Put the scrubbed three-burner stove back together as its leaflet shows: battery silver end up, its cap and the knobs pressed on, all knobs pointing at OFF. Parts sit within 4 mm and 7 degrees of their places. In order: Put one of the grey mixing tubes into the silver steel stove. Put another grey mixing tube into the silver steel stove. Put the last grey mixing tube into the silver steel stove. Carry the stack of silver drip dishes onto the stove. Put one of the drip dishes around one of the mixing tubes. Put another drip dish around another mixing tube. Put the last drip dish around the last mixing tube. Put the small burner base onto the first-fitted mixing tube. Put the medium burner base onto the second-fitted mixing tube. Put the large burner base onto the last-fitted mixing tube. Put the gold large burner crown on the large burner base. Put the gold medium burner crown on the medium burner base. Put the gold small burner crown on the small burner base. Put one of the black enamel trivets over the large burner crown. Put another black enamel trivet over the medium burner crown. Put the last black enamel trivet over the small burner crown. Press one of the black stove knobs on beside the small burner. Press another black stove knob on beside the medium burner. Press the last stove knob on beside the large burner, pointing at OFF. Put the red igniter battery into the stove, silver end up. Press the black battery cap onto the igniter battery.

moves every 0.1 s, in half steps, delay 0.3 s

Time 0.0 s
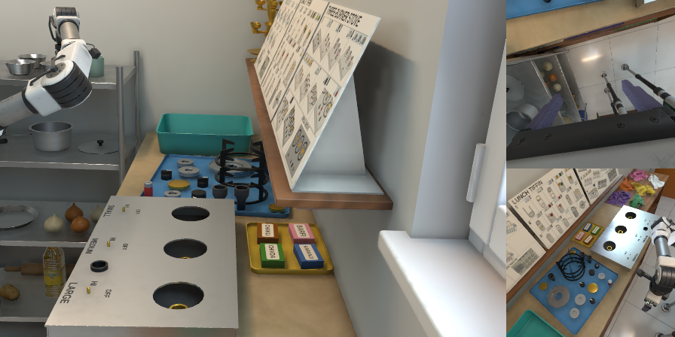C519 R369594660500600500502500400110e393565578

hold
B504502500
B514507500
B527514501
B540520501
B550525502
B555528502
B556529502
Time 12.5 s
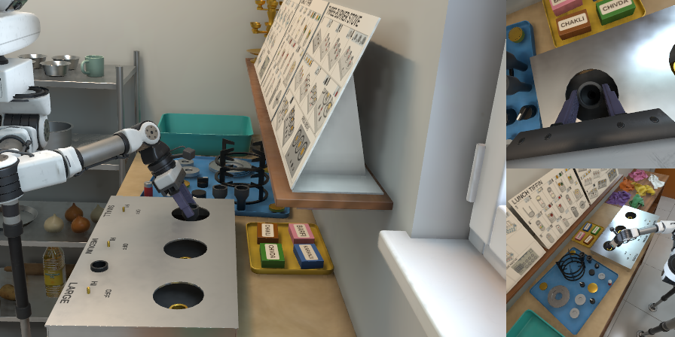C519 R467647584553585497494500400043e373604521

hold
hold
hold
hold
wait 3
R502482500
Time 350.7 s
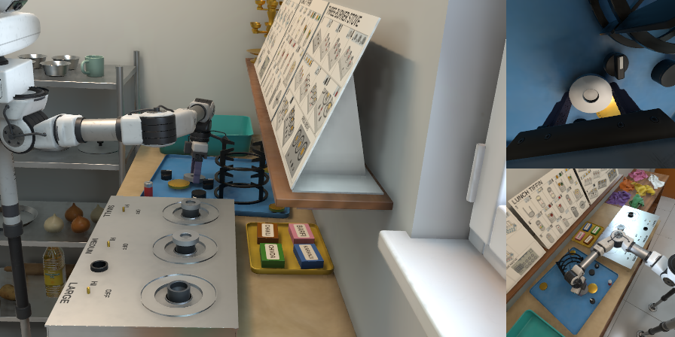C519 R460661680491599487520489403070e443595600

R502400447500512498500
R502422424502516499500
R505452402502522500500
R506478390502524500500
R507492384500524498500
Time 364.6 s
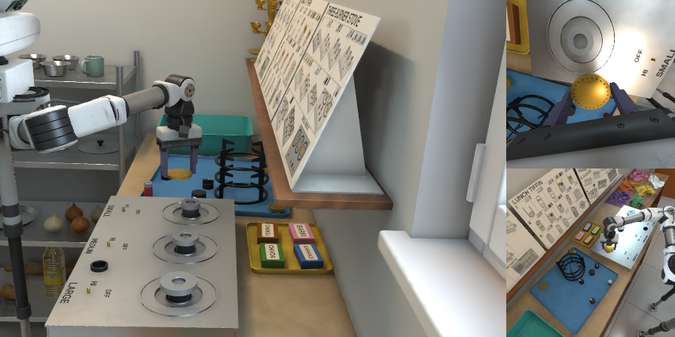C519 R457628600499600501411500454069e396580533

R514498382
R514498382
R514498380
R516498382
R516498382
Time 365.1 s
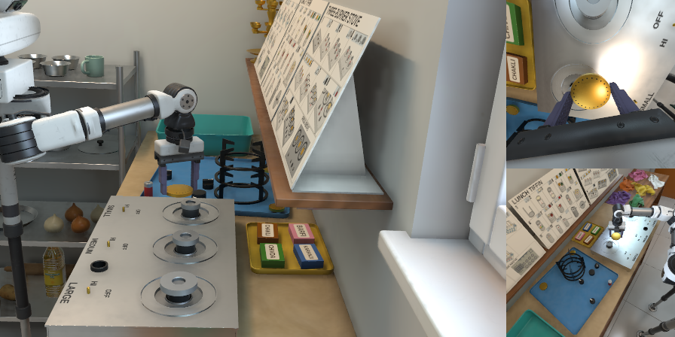C519 R460628569499600501411500454069e383585526

R516500382
R514500380
R514498382
R516498382
R518498383
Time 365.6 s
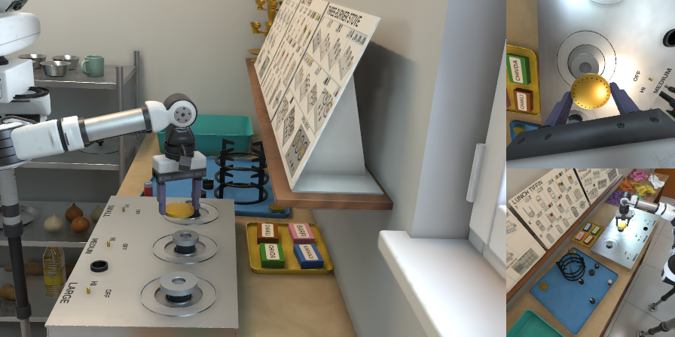C519 R464628539499600501411500454069e377587524

R518498383
R517500385
R517508385
R515520401
R511532427
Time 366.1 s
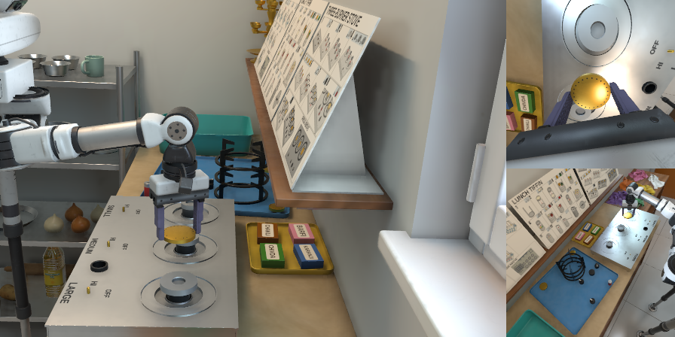C519 R468629508499600501411499454069e381587525

R508532459
R504518482
hold
R502496500
hold
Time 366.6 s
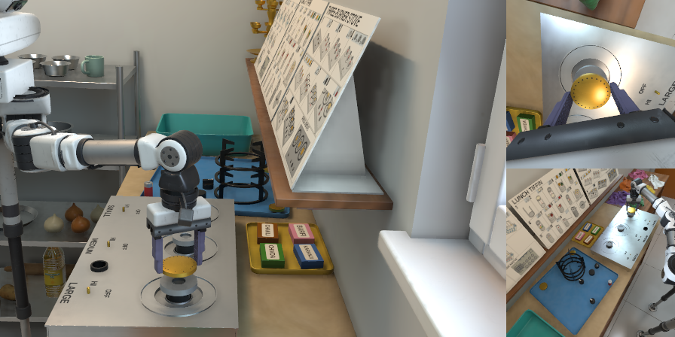C519 R470634486499600501411499454069e392590529

R501504502
R501516502
R500524500
R500522500
R500514500
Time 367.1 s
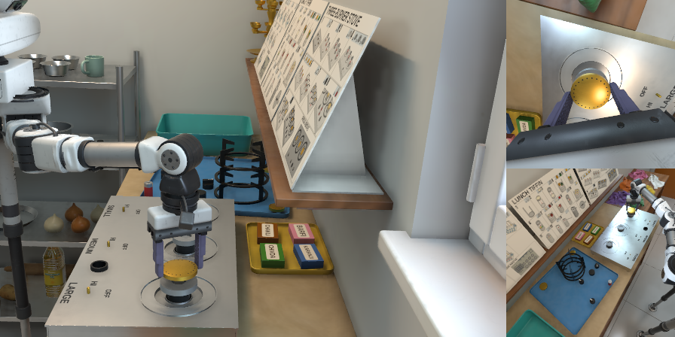C519 R470635486499600500411499454069e392590529

hold
R500500500
hold
hold
R500500500500500500512
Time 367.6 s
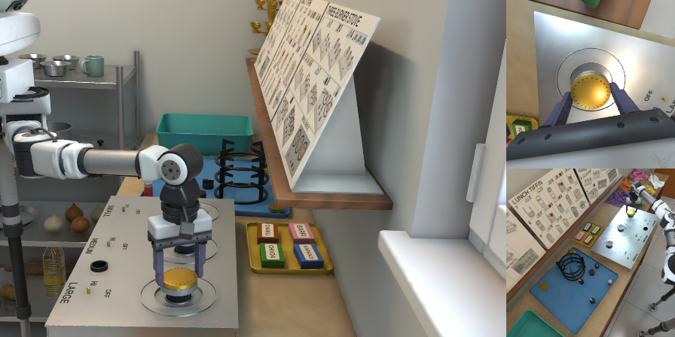C519 R470640486499600500411499454069e392592528

hold
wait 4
R500486508
R499460522
R501438546
R502430570498496500500
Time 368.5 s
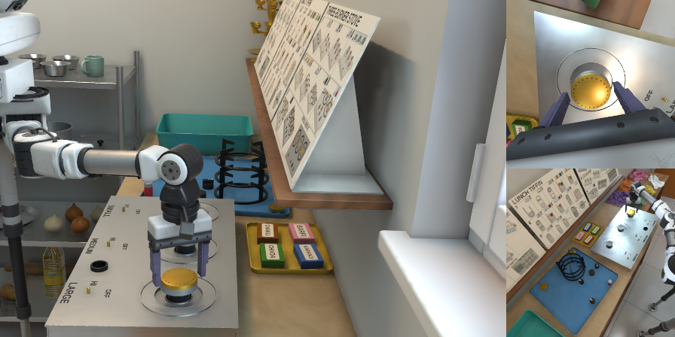C519 R470640486499600500411499454081e392592528

R507438592496492499500
R510454605496490499500
R512470612497486497500
R516482615495484497500
R516490615493482494500
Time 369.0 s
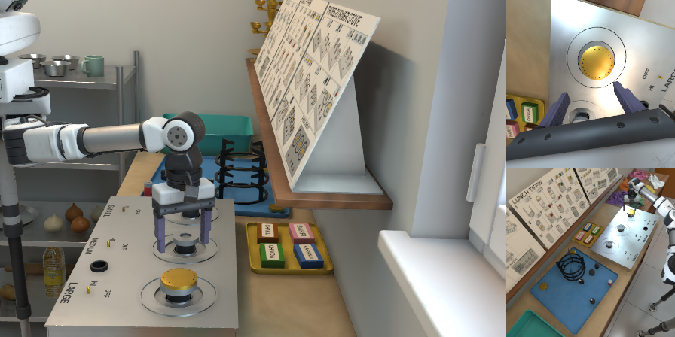C519 R471626499500600498412499452081e387586527

R517494617495480495500
R517496617495478495500
R517494617495478495500
R518494615493480494500
R518494615495480495500
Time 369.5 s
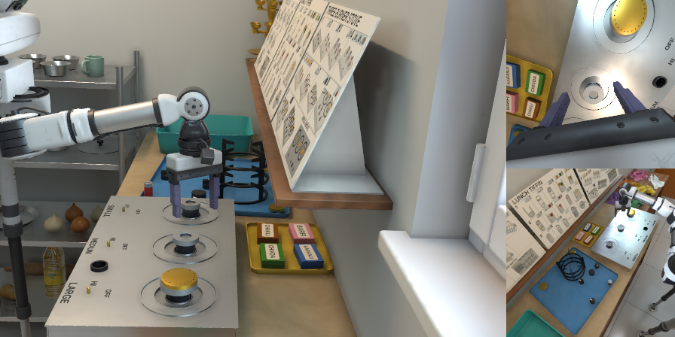C519 R475621528504600493420499440081e384582527

R518494615495478495500
R517494617496478493500
R517494617496480493500
R517494617496480493500
R520494616496480493500
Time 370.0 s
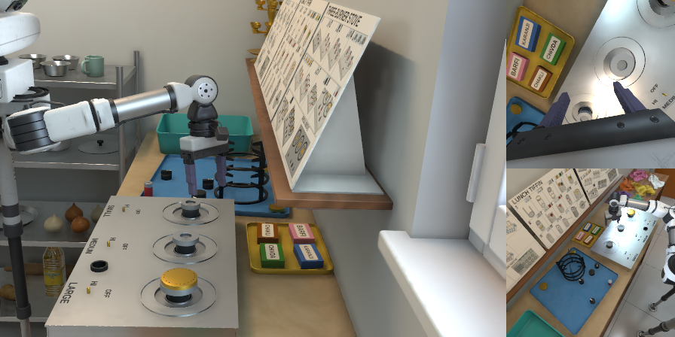C519 R480620558510599489433499426081e391579531

R520494616496478493500
R519494618496478493500
R517494617496478491500
R517492617498480491500
R517492617498480491500
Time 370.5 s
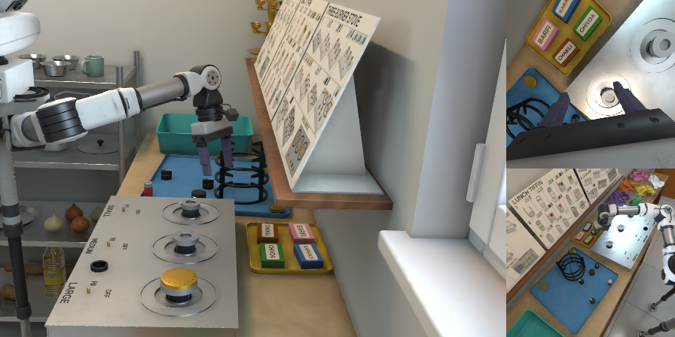C519 R484618588519597487447499415081e404576539

R519494618498480491500e557496563
R519494618498480491500e556498567
R517494617498478491500
R517492619498478491500
R517492619498480491500
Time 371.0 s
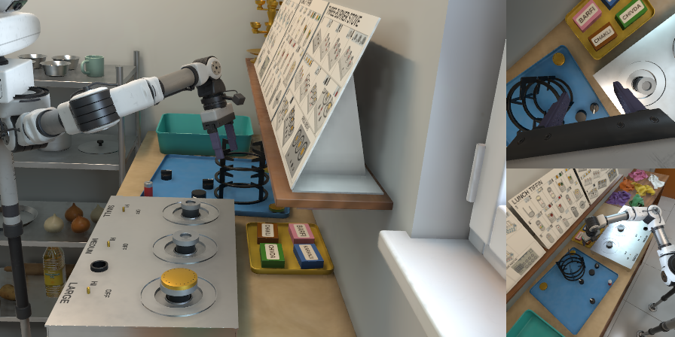C519 R489616618528595488464499407081e418573554

R519492618498480491500
R519494618500478490500
R519494620500478490500
R519496620500480490500
R521504618500480492500
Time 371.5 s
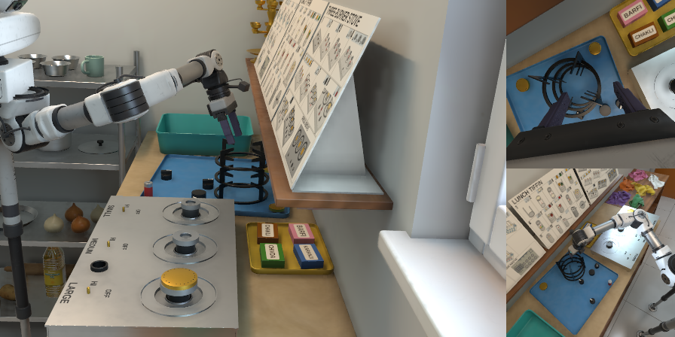C519 R494615648537593492481499402081e430571573

R527520611500478490500
R535540603500478490500
R539558596502480490500
R543570588502480492500
R544578581502482492500
